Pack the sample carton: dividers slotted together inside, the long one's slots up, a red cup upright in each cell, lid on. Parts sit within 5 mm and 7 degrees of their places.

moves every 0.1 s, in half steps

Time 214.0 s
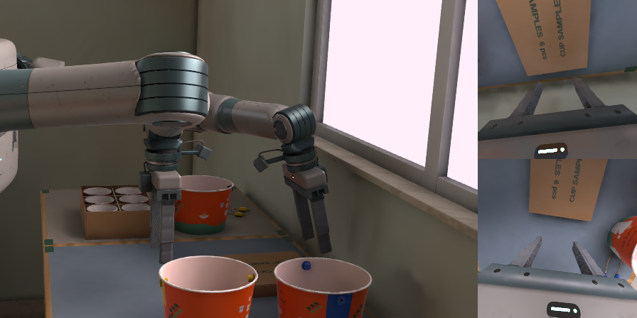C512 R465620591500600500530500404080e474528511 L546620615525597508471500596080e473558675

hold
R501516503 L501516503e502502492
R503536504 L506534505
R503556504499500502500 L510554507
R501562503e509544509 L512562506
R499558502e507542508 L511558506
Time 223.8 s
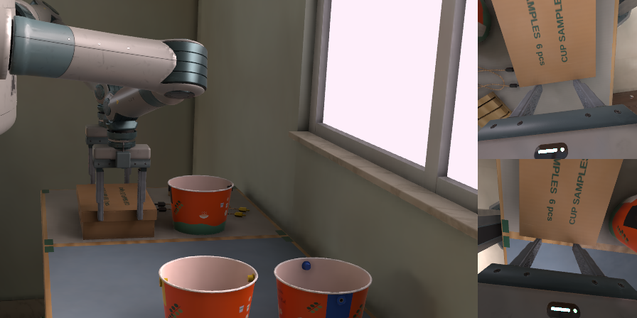C512 R434624660499600500597501525080e471527590 L416624729500600500403500475080e357514772

R502474479 L493474517
R504446479 L493444517
R506408467 L491408527
R511386454e521416455 L488386541e418458484
R511390445 L486390549e417462482
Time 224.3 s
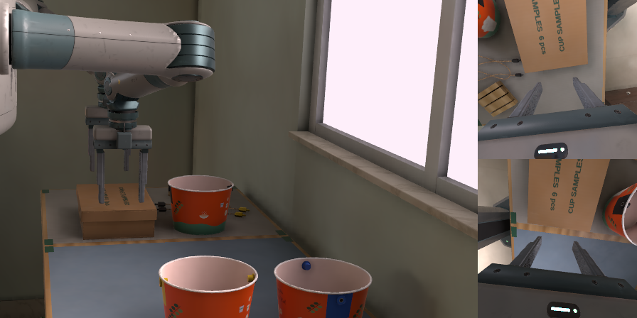C512 R436612655499600500597500525080e475519583 L415612735500600500403500475080e348507771

R510412451 L486410544e435476482
R506448467 L490448528
L494474515
R501492494498500499500 L498492504
hold
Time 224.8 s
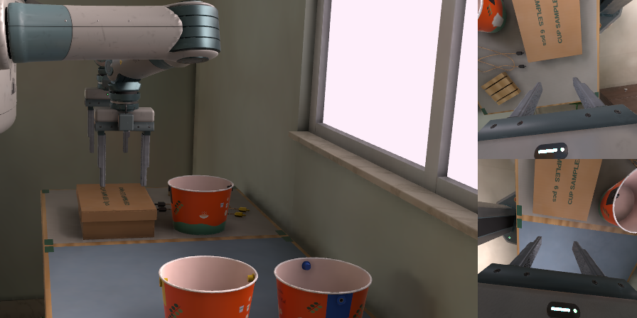C512 R437600649500600500597500525080e477510577 L413600741500600500403500475080e338504768

hold
hold
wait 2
R499500497 L499498497
R498500495
hold
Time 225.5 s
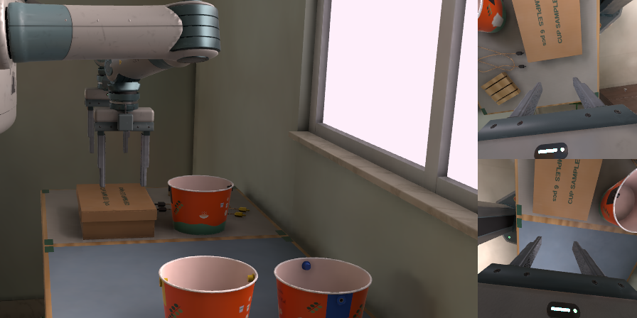C512 R437600648500600500597500525080e477510577 L413600741500600500403500475080e338504768

R497498496
hold
L499498497
hold
hold
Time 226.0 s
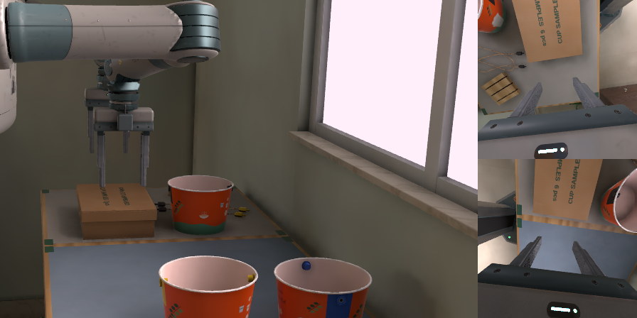C512 R437600648500600500597500525080e477510577 L413600741500600500403500475080e339504768

hold
hold
hold
hold
hold
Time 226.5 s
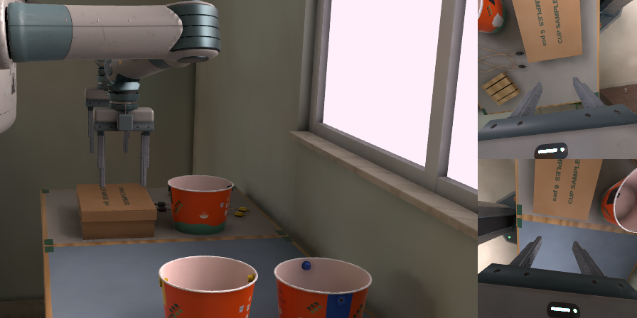C512 R437600648500600500597500525080e477510577 L413600741500600500403500475080e339504768

done
